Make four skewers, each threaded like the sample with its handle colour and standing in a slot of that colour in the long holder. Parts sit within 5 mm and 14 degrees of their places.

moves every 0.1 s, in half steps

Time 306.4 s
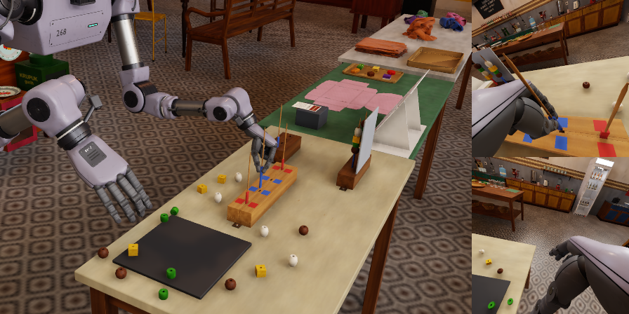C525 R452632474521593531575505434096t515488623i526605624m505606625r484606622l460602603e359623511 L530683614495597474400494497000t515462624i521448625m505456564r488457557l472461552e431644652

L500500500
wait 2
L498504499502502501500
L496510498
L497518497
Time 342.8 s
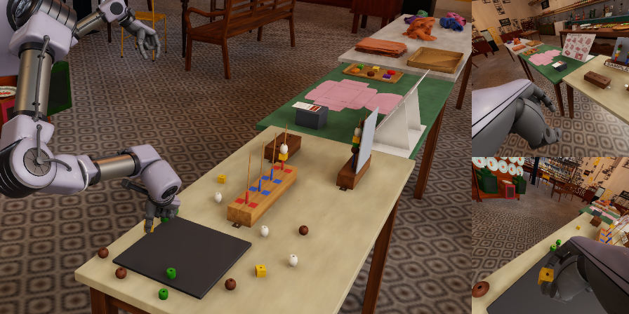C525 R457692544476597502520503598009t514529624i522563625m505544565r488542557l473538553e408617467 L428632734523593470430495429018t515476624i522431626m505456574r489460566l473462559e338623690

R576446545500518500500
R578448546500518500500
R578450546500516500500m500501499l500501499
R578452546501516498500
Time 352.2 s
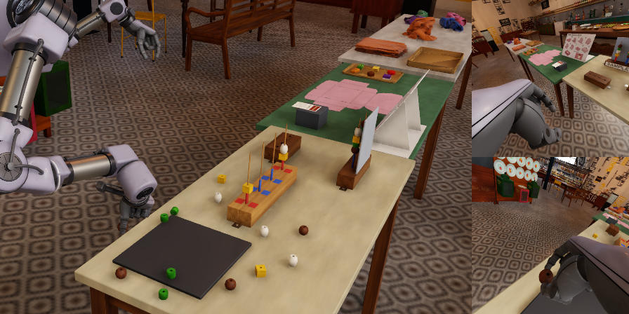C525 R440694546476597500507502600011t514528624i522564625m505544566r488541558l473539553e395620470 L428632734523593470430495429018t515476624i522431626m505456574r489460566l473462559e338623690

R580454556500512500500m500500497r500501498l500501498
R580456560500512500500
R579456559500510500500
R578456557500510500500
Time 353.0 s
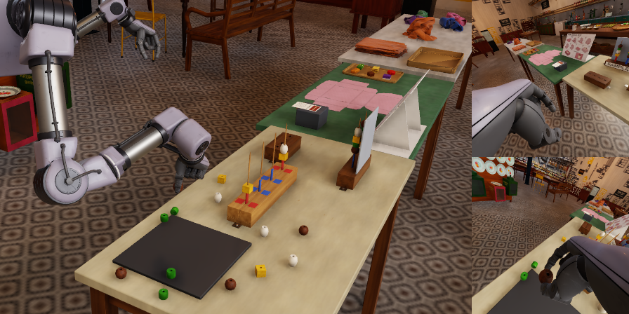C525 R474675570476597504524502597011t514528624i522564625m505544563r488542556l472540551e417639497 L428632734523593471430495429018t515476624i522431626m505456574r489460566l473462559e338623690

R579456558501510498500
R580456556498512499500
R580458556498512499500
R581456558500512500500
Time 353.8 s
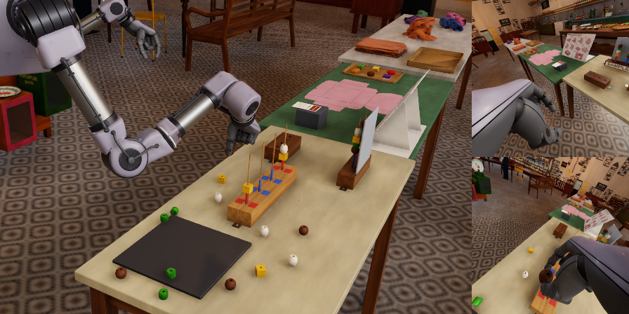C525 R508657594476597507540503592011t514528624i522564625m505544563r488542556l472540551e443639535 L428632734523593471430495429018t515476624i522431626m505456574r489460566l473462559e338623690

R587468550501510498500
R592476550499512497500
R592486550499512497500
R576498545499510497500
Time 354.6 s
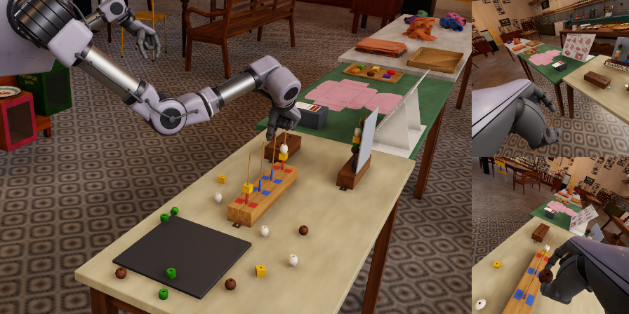C525 R536653611477597510550503586011t515528624i522564625m505545563r488543556l472540551e462621557 L428632734523593471430495429018t515476624i522431626m505456574r489460566l473462559e338623690

hold
hold
R486504507
R473506512497500501500
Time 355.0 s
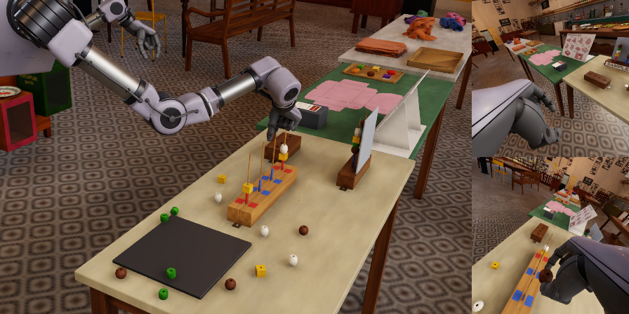C525 R535654611478597510551503586011t515528624i522564625m505545563r488543556l472540551e461621557 L428632734523593470430495429018t515476624i522431626m505456574r489460566l473462559e338623690

R471508511
R483504508
R495512502
R497522501
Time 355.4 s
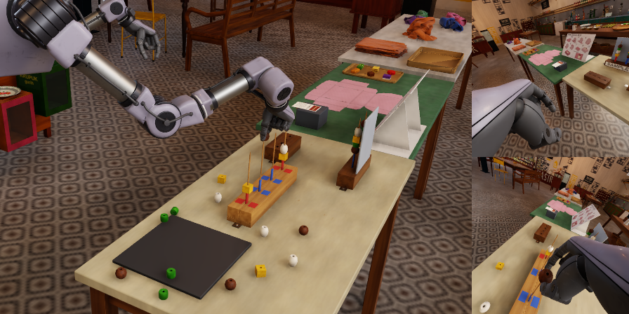C525 R531655613478597509551504586011t515528624i522564625m505545563r488543556l472540551e458624558 L428632734523593470430495429018t515476624i522431626m505456574r489460566l473462559e338623690

R498538499499500502500
R500552500
R500572500
R500588500
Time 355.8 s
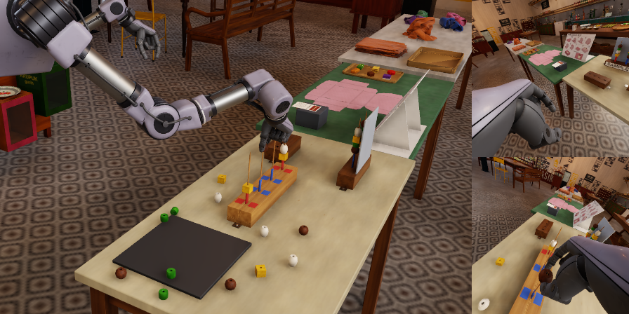C525 R531666613476597509551505586011t515528624i522564625m505545563r488543556l472540551e457625558 L428632734523593470430495429018t515476624i522431626m505456574r489460566l473462559e338623690

R498600499t500508498
R500596500
R500574500
R500546500t501506499i499494499
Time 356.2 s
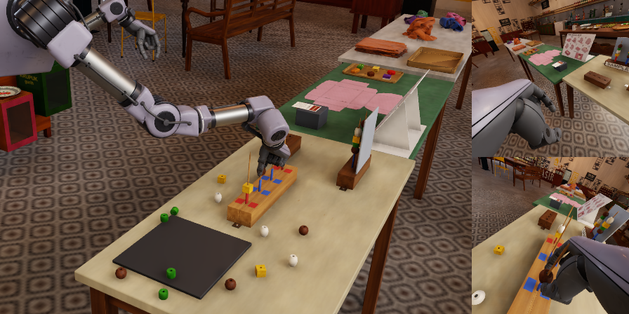C525 R531685613476597508550505586011t514528624i522564625m505545563r488543556l472540551e458624560 L428632734523593470430495429018t515476624i522431626m505456574r489460566l473462559e338623690

R500524500t501502500i500498500
R500512500t501500500i500501500
Rt501499500
hold
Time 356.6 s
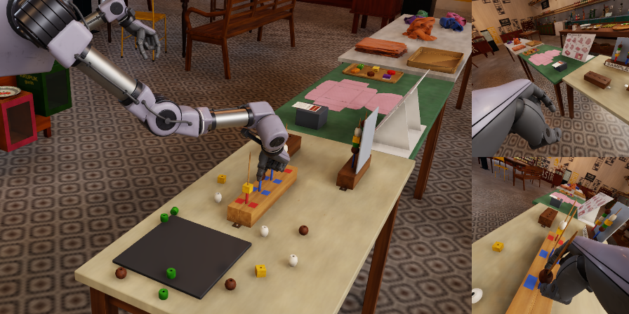C525 R531688613477597509551505586013t514527624i522566625m505545563r488543556l472540551e458623560 L428632734523593470430495429018t515476624i522431626m505456574r489460566l473462559e338623690

Rt500499500i500501500
Rt500497500i500503500
Rt500496500i500504500
Rt500497500i500502500m500500501r500500501l500500501
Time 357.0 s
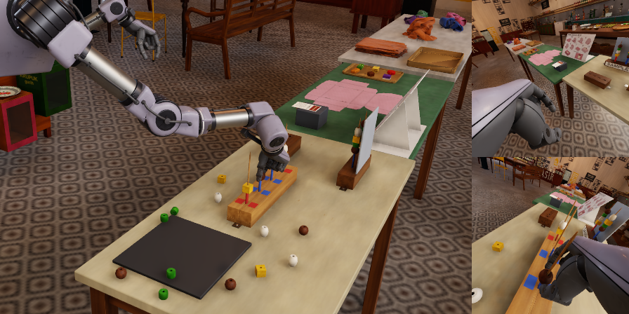C525 R531688613477597509551505586017t515524624i522568625m505545563r488543556l472540551e458623560 L428632734523593470430495429018t515476624i522431626m505456574r489460566l473462559e338623690

Ri500502500m500499505r500498505l500499504
R499496502t500499500i500502500m500500506r500497506l501497505
R500474500t500496500i500505500m500500506r500498507l501498506
R501448498m500500506r500499505l500499505
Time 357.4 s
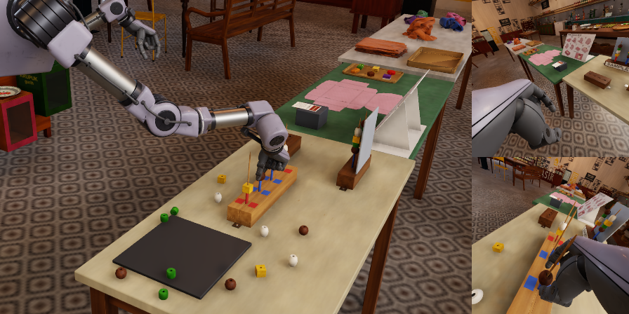C525 R531688613477597509551505586020t515522624i523570625m505544568r489540561l473538555e458624560 L428632734523593470430495429018t515476624i522431626m505456574r489460566l473462559e338623690

R500420496501502498500m500499505
R496400494503502499500r500500502l500500502
R480400491503502499500
R464410488503504497500m500500501
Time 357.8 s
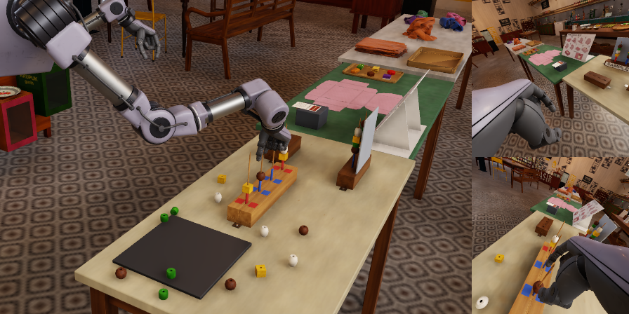C525 R530667612479597510552502585024t514519624i523574625m505543573r489540566l473538559e454628556 L428632734523593470430495429018t515476624i522431626m505456574r489460566l473462559e338623690

R434446486504504500500
R413484485504502500500
R413532494
R430568506
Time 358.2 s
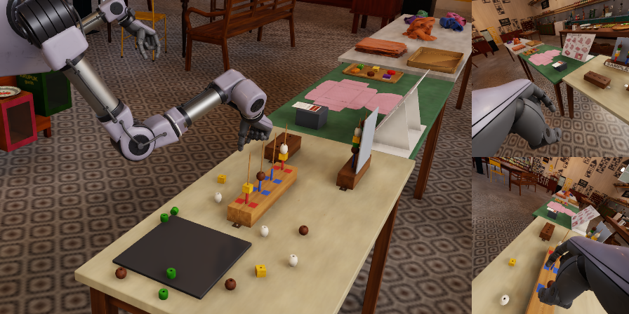C525 R514663609481597513554499584025t514519624i523574625m505544574r489540566l473538559e441638551 L428632734523593470430494429018t515476624i522431626m505456574r489460566l473462559e338623690

R445590515
R455598517499500502500
R465606515499498502500
R476606509497498501500
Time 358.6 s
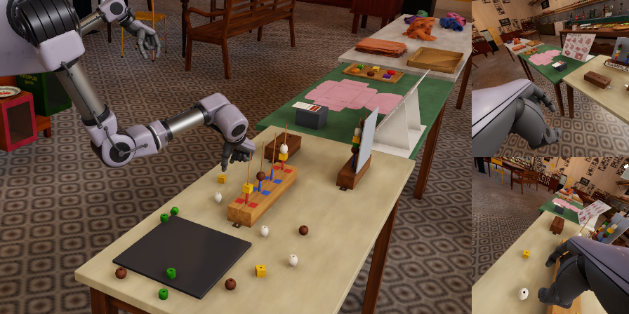C525 R504683613479597513553500585025t514519624i523574625m505544574r489540566l473538559e430642553 L428632734523593470430495429018t515476624i522431626m505456574r489460566l473462559e338623690

R488592503497498501500
R494572499
R498548499
R499530497
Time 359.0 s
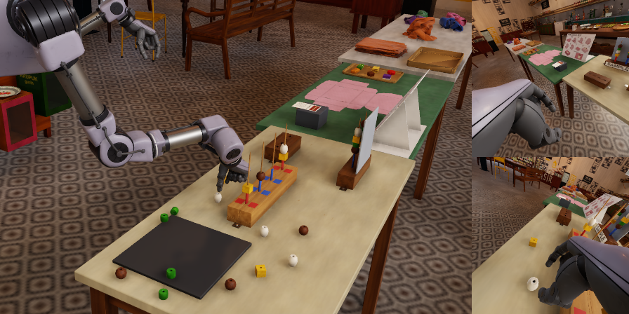C525 R503699613478597511552502585025t514519624i523574625m505544574r489540566l473538559e429642553 L428632734523593470430495429018t515476624i522431626m505456574r489460566l473462559e338623690

R500516500500500500500
hold
hold
hold
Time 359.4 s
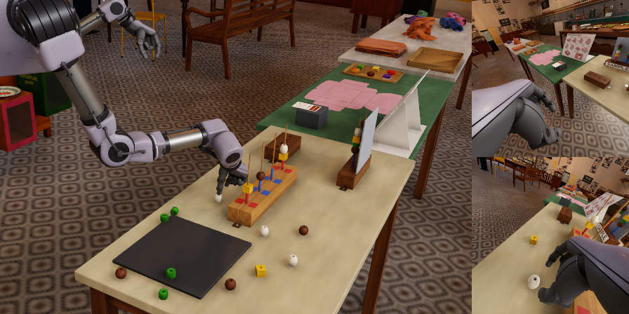C525 R503701613478597511552502585025t514519624i523574625m505544574r489540566l473538559e430642553 L428632734523593470430495429018t515476624i522431626m505456574r489460566l473462559e338623690

R489522504
R480544506t501502500i500499500
R478548505t501505500i500496500
R485532504t500508500i499492500
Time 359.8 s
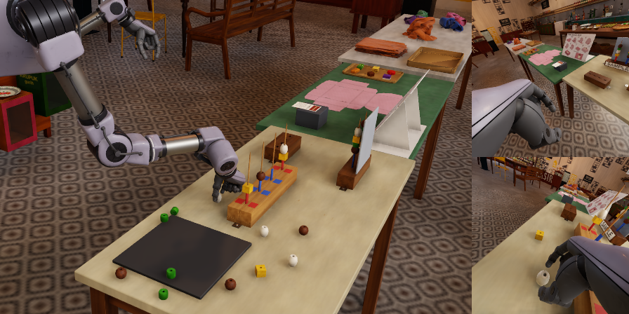C525 R499709614478597511552502585021t515522624i523572625m505544574r489540566l473538559e428642554 L428632734523593470430495429018t515476624i522431626m505456574r489460566l473462559e338623690

R493518501t500510500i499490500
Rt500502500i500498500
Rt501507498i500494498m500500497r500500498l500500498
Rt500501500i500498500m500499500r500500501l500499500
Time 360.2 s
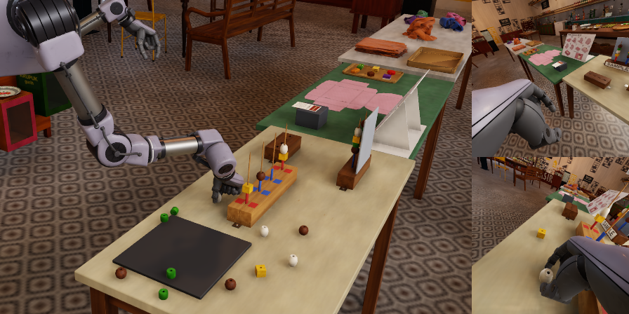C525 R498710614478597511552502585010t515529624i522565625m505544573r489540565l473538558e427643554 L428632734523593470430495429018t515476624i522431626m505456574r489460566l473462559e338623690

Rt500505499i499494499m500500499r500500499l500500499
Rt500506499i499492498m500500497r500500497l500500498
R500496500t501507498m500500497r500500497
R502474501t501508498i499493498m500500497r500500497l500500498
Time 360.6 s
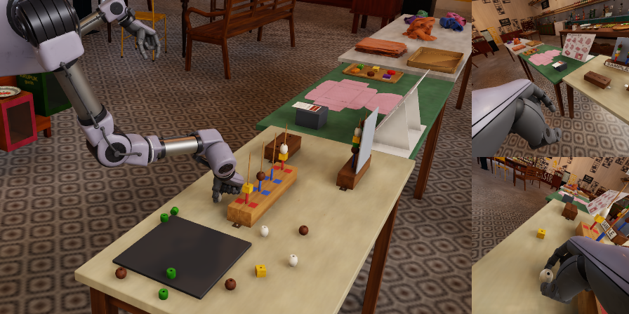C525 R499709614478597511552502585009t515529624i522563625m505543570r489540563l473538556e427643554 L428632734523593470430495429018t515476624i522431626m505456574r489460566l473462559e338623690

R504448500m500500497r500500497l500500498
R512420499m500500497l500500498
R520400496m500500497r500500497l500500498
R530390492
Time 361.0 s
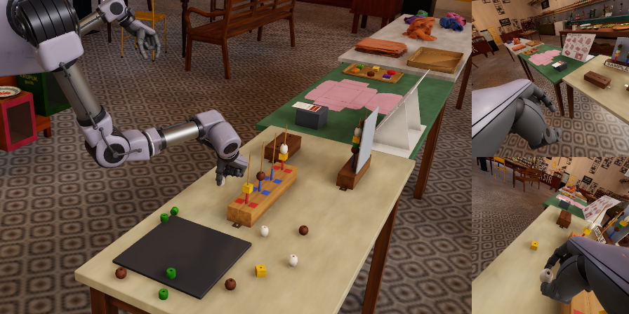C525 R501695614479597511553502585009t514529624i522563625m505543567r489540560l473538554e427643553 L428632734523593470430495429018t515476624i522431626m505456574r489460566l473462559e338623690

R536394488m500500497r500501497l500501498
R542394484
R547400479
R551402470m500501498r500501499l500501498
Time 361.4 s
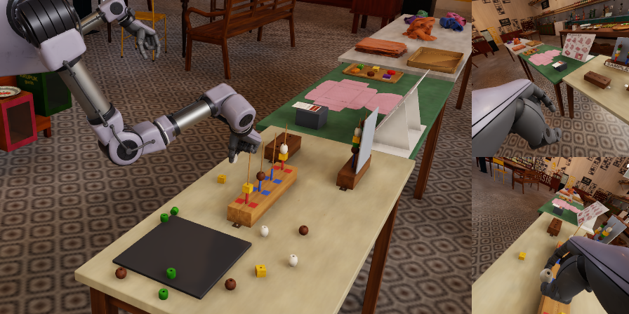C525 R509673610479597511553502585009t514529624i522563625m505543564r488541557l473539553e435640552 L428632734523593470430495429018t515476624i522431626m505456574r489460566l473462559e338623690

R554406463499500502500
R555416455
R557426447
R546454442
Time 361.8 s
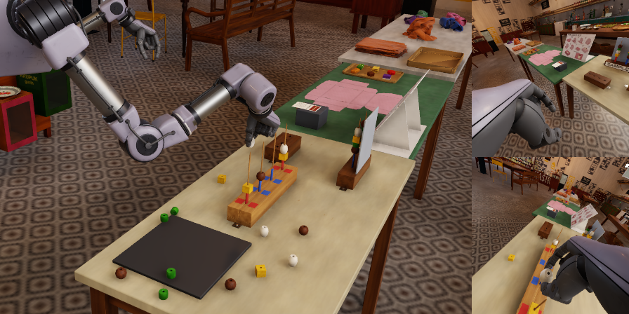C525 R522653599478597511553502585010t514529624i522563625m505544563r488542556l472539551e449634545 L428632734523593470430495429018t515476624i522431626m505456574r489460566l473462559e338623690

R533482445
R519502458
R510506472
hold
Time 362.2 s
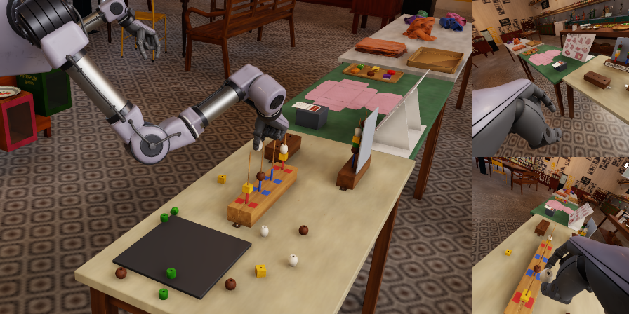C525 R525653591478597511553502585010t514529624i522563625m505544563r488542556l472539551e454632536 L428632734523593470430495429018t515476624i522431626m505456574r489460566l473462559e338623690

R502502496
hold
hold
R485502504497500501500t502507499i499493498m500501500r500501499l500501500
R472504509
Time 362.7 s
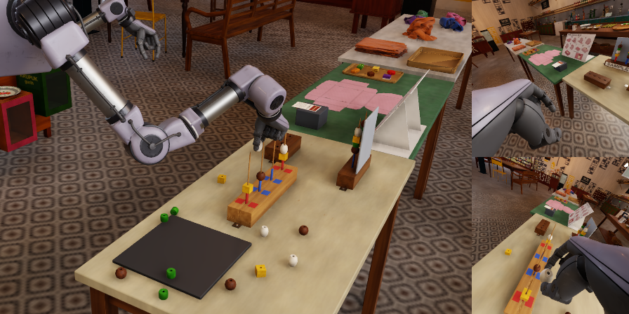C525 R524653592478597510553503585010t514529624i522563625m505544563r488542556l472540551e453632536 L428632734523593470430495429018t515476624i522431626m505456574r489460566l473462559e338623690

R474506510497500501500
R483504508
R494510504
R498522499
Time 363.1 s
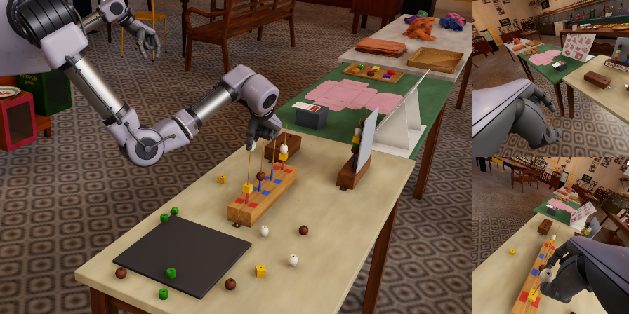C525 R521655593478597509553504585010t515529624i522563625m505545563r488543555l472540551e450634537 L428632734523593470430495429018t515476624i522431626m505456574r489460566l473462559e338623690

R498536499
R500544500
R500558500
R500574500
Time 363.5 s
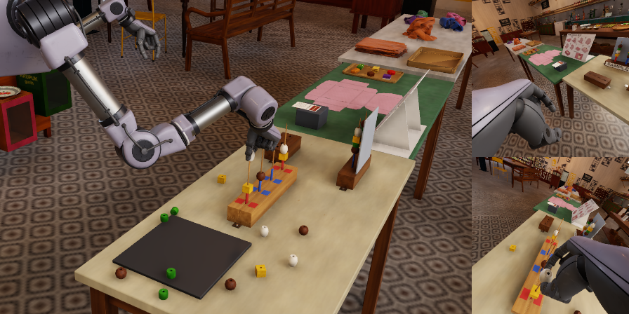C525 R521664593477597509553504585010t515529624i522563625m505545563r488543555l472540551e448636537 L428632734523593470430495429018t515476624i522431626m505456574r489460566l473462559e338623690

R498582499
R500578500
R500558500
R500538500t501506499i499495499
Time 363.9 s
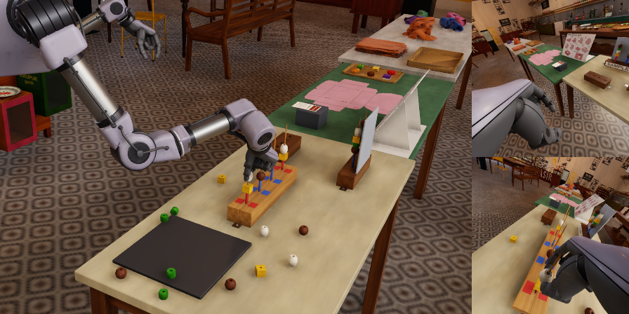C525 R520679593477597509552504585010t515529624i522563625m505545563r488543555l472540551e445637538 L428632734523593470430495429018t515476624i522431626m505456574r489460566l473462559e338623690

R500520500t501502500i500498500
R500510500t500499500i500501500
hold
Rt500499500
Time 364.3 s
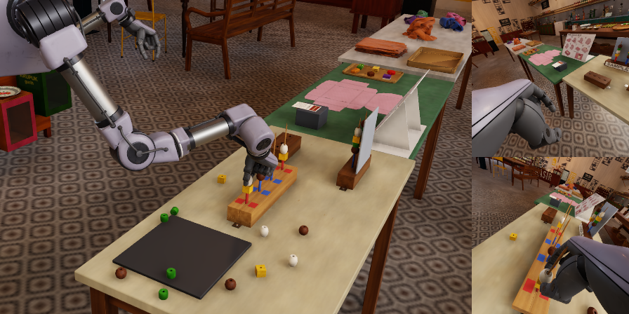C525 R520682593477597509553504585013t515527624i522565625m505545563r488543555l472540551e445638539 L428632734523593470430495429018t515476624i522431626m505456574r489460566l473462559e338623690

Rt500499500i500501500
Rt500497500i500503500
hold
Rm500499503r500499503l500499502
Ri500501500m500498507r500498506l501498505
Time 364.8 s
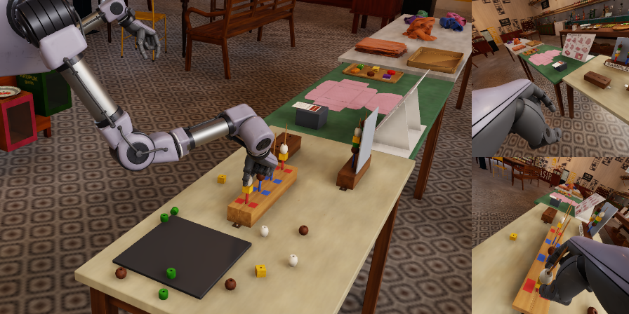C525 R520682593477597509553504585016t515525624i522568625m505545563r488543556l472540551e445638539 L428632734523593470430495429018t515476624i522431626m505456574r489460566l473462559e338623690

R500496500t500499500i500502500m500498507r500497507l501497506
R503480499t500496500i500504500m500499507r500498506l500498505
R506464492500498500500i500504500m500500505r500499505l500500504
R518460469500492500500r500500503
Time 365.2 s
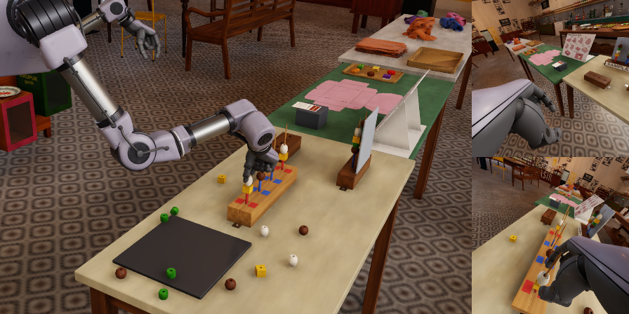C525 R521677592477597509552504586021t515521624i523572625m505543573r489540565l473538558e446637538 L428632734523593470430495429018t515476624i522431626m505456574r489460566l473462559e338623690

R524468441500486500500
R510486419500480500500l500500501
R483504411502476501500r500500501
R457522411502472501500
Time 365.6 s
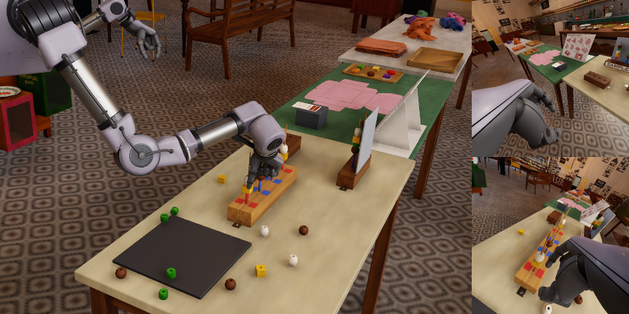C525 R522675578477597506540504591022t515521624i523572625m505543574r489540566l473538560e450634525 L428632734523593470430495429018t515476624i522431626m505456574r489460566l473462559e338623690

R444528414502472501500
R440530418500472500500
R438532419499472502500
R437534421501472503500
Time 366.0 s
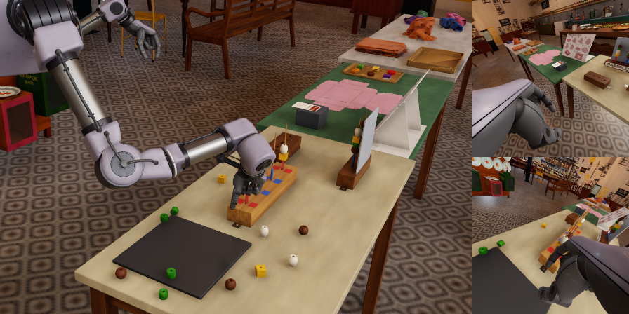C525 R510681560476597501521504598022t515521624i523572625m505543574r489540566l473538560e444633506 L428632734523593470430495429018t515476624i522431626m505456574r489460566l473462559e338623690

R437534421502472501500
R437534421502474501500
R435534420501474503500
R435534420501472503500
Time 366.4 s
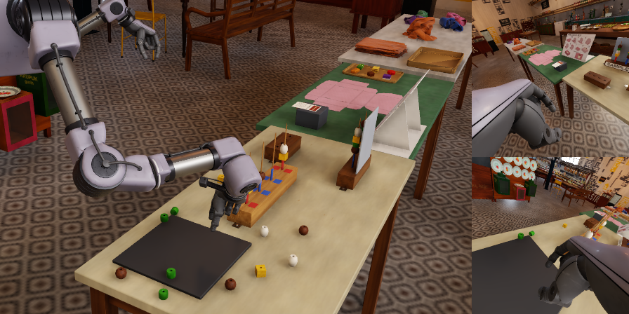C525 R494689541476597497499503600022t515521624i523572625m505543574r489540566l473538560e437628489 L428632734523593470430495429018t515476624i522431626m505456574r489460566l473462559e338623690

R437534421500472500500
R436534423500472500500
R439534427502472501500
R446530434501476503500
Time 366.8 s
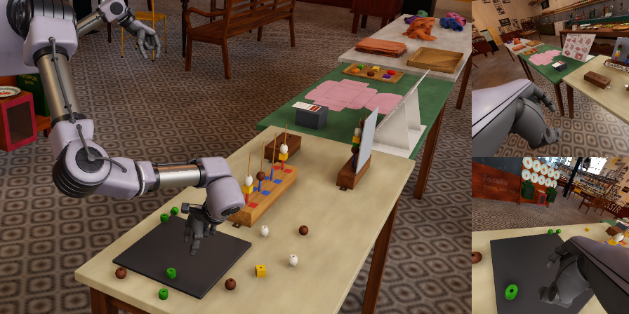C525 R481697525477597493478502598022t515521624i523572625m505543574r489540566l473538560e432621478 L428632734523593470430494429018t515476624i522431626m505456574r489460566l473462559e338623690

R459522449499482502500
R472514465500488500500
R481510478500492500500
R492504490
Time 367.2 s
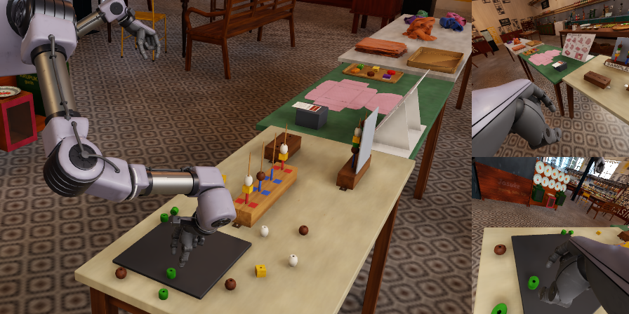C525 R476699519478597491471502596022t515521624i523572625m505543574r489540566l473538560e429618474 L428632734523593470430494429018t515476624i522431626m505456574r489460566l473462559e338623690

R497502497
hold
hold
R494522495
R487544490t500502500
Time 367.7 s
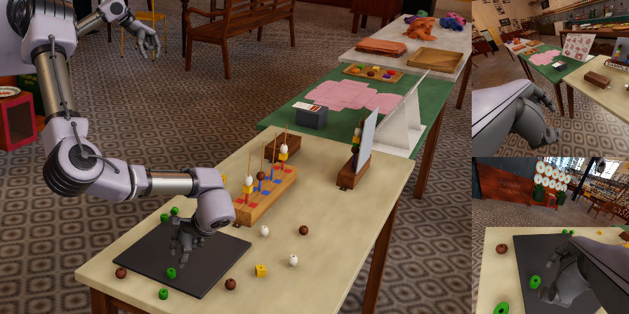C525 R475701518478597491470503596022t515521624i523572625m505543574r489540566l473538560e428619474 L428632734523593470430495429018t515476624i522431626m505456574r489460566l473462559e338623690

R483544490t500506500i500496500
R488532492t500509500i499493500
R495516496t500510500i499490500
Rt500504500i500496500
